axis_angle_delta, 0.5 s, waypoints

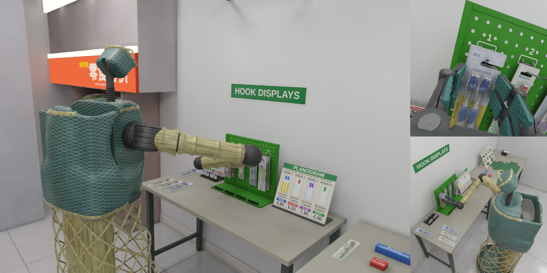R 777 -296 239, 95 -30 4, -30 -95 1, 54. Base. Camera -1027 -1177 798, 85 49 -21, 50 -86 2

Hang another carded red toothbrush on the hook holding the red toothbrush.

position: -3.1 2.8 -0.7; rotation: 0.31 0.95 0.00 5.1
